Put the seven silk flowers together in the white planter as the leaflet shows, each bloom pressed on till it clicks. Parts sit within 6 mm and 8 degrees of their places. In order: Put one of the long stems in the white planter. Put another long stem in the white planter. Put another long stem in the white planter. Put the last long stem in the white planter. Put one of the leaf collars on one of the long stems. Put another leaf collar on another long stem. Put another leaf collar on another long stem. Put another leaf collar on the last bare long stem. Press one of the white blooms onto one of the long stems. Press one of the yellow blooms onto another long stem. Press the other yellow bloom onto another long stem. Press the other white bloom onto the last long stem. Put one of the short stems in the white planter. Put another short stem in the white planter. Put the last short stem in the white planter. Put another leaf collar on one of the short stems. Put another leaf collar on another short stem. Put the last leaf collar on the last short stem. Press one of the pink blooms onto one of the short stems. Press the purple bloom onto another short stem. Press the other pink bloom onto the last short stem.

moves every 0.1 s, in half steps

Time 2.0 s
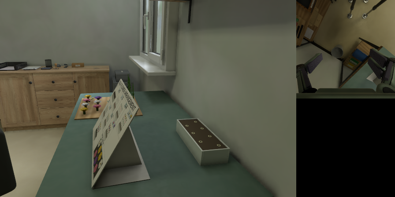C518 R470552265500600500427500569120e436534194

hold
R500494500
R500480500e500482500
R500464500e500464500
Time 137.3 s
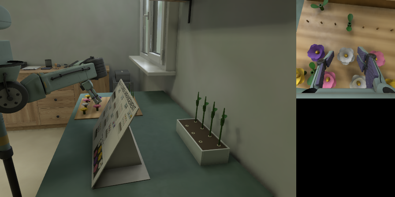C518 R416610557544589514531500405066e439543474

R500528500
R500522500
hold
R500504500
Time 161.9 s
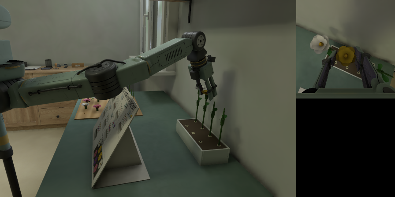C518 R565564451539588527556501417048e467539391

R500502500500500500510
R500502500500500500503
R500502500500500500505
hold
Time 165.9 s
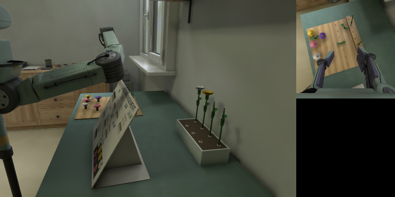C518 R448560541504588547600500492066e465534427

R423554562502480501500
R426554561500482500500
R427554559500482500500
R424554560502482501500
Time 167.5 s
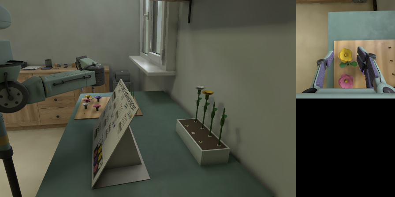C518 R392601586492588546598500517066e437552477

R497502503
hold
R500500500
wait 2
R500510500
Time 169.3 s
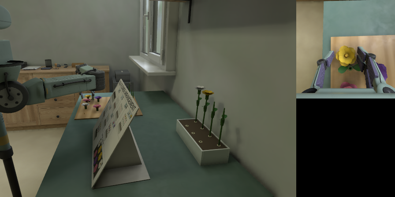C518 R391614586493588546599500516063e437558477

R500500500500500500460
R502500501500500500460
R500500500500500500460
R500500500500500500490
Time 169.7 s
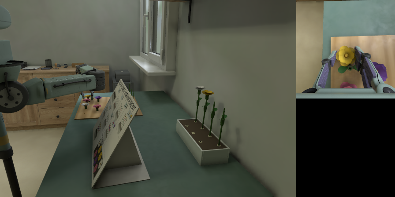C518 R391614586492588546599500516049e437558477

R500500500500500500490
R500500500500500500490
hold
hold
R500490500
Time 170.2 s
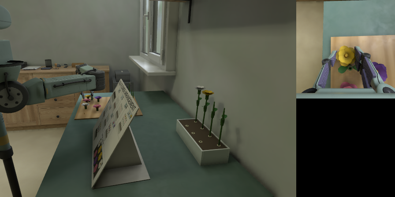C518 R391614586492588546599500516049e437558477

R500476500500502500500
R503458497500504500500
R507450492500508500500e506482496
R525452477500514500500e521480482
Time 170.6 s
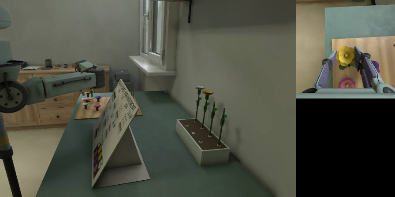C518 R392607586493588547599500514048e438555476

R544458460500520500500
R559458446500526500500
R569456435498530499500
R572454434497530501500
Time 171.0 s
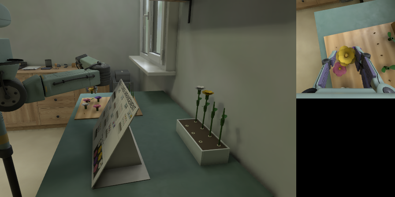C518 R404597574503588548600500495048e447549467

R572454432497532501500
R573454430498532499500
R572456432498530499500
R574454433498532499500
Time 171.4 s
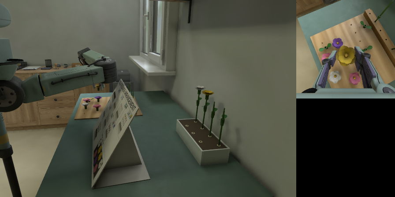C518 R418588562512588546597500475048e456542454

R572454432497532501500
R572454432498532499500
R572454432500532500500
R572454432500532500500
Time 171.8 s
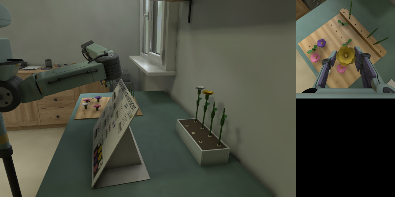C518 R433578547523588542588500452048e462535440

R574454433497532501500
R573454430497530501500
R573454430498532499500
R572454432498532499500
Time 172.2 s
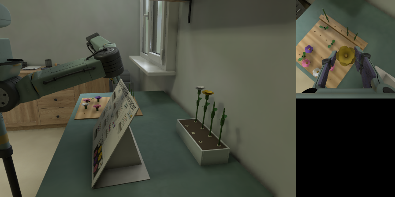C518 R449568532531588536575501434048e465529426

R572456434498530499500
R572456432500530500500
R576458429500532500500
R576472429500532500500e497492448
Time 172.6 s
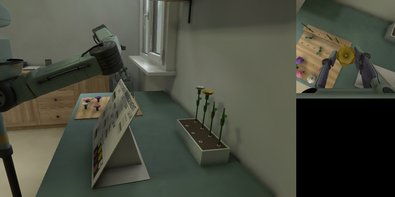C518 R467557516539588526555501416048e465524414

R576488427498532499500e499500449
R579496424498532499500
R582496423500532500500
R579500424500532500500
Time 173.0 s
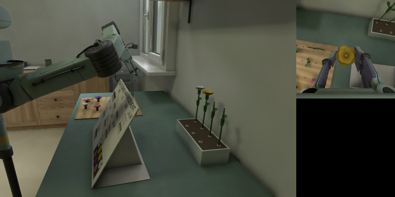C518 R485555500544588516534501406048e465524402

R579500424500532500500
R579500424498532499500
R577500425498530499500
R577500425500530500500
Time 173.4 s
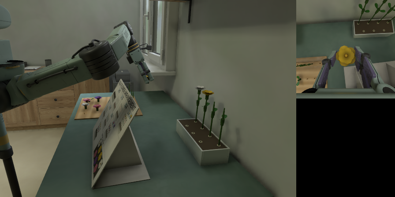C518 R502555483546589505510500401048e464524393

R576500427501530498500
R579500424499532497500e497506478
R577500425498530499500
R577500425500532500500
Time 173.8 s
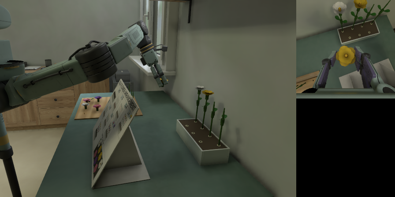C518 R519555467546589494487500401048e463525388

R577500425501532498500
R577500425501530498500
R577500425501530498500
R567500434498526499500
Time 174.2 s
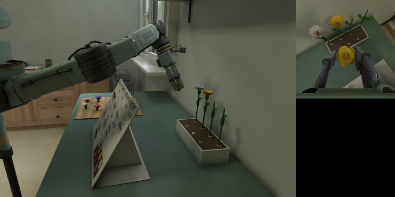C518 R536555451543589484465501407048e463525387

R558498444498522499500
R540498463499516497500
R524500479501510498500
R511500491
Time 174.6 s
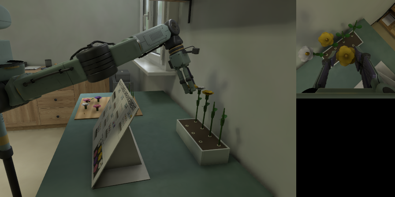C518 R546555442541589478453500412048e463526389

R505500498500502500500
hold
hold
hold
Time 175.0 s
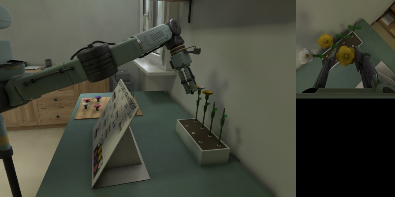C518 R546555441541589478452500412048e464526390

R510500495
R522502491499500497500
R541506487
R557506482
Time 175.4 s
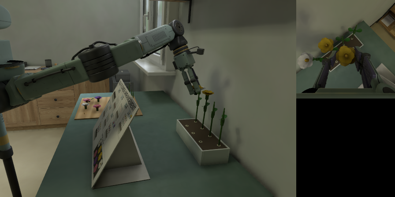C518 R551556439541588477452500412048e464526392

R569508477
R571508478
R557508482501498498500
R538508488
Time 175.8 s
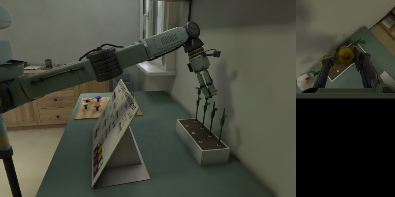C518 R565558435541589478452500412048e466528403

R520510492
R510512497
R503514499
R500514500
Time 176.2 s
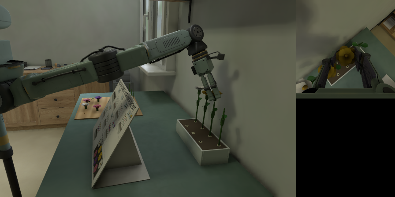C518 R568560434542588478453501412048e467530404

R500514500
R500512500
hold
hold
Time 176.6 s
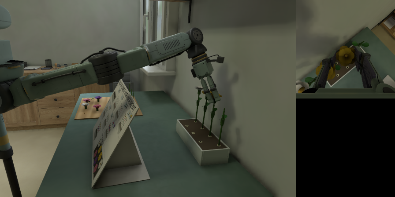C518 R568562434542588478452501412048e467531403

hold
hold
R500504500
R500510500
R500516500
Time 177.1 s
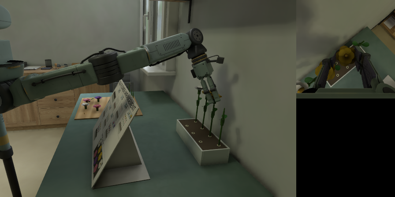C518 R568563434542588478452501412048e467531403

R500516500
R500518500
R502522501
R502524501
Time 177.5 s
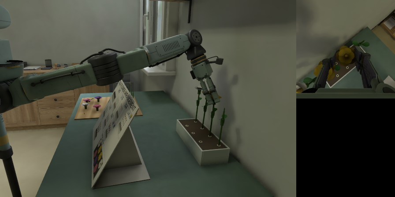C518 R568564434543588478453501412049e467532401

hold
hold
R501504496
R500488494
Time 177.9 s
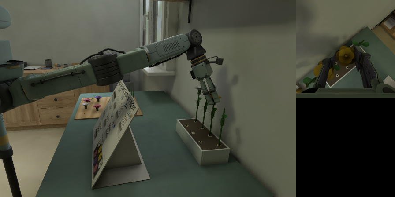C518 R568564434542588478453501412048e467532401

R499486496
hold
R498502499
R500508500
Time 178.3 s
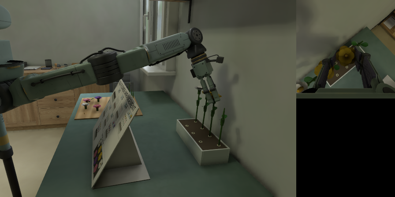C518 R567563433542588478453501412048e467531401

R500508500
R500506500
hold
hold
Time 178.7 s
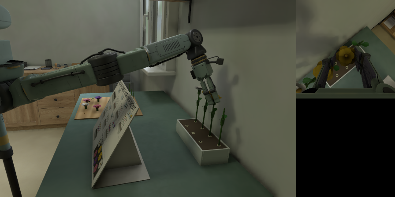C518 R568564433542588478453501412048e467532401

hold
R500500500500500500510
R500500500500500500503
R500500500499500502504
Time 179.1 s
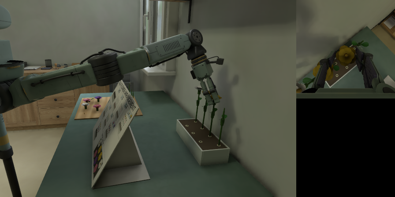C518 R568564433542588478452501412059e467532401

hold
hold
hold
hold
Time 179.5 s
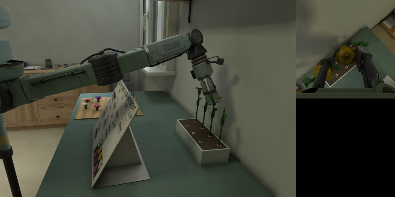C518 R568564433541588478452500412055e467531402

hold
R500500500500500500511
hold
hold
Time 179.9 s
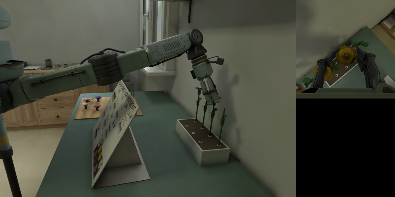C518 R568564433541588478452500412066e467531402

hold
R499498502
R497488503
R492476504
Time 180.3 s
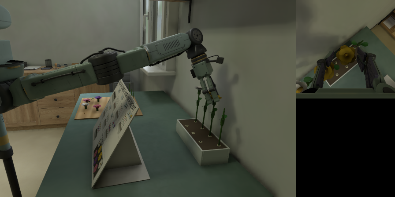C518 R567562434541588478452500412066e467531402

R490460505
R487452508
R476458519
R464470532
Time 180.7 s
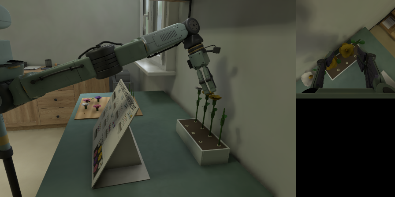C518 R563553437541588478453500412065e466526403

R446486547500498500500
R432496561500496500500
R423500571500494500500e497498478
R417502575499492502500e498500489
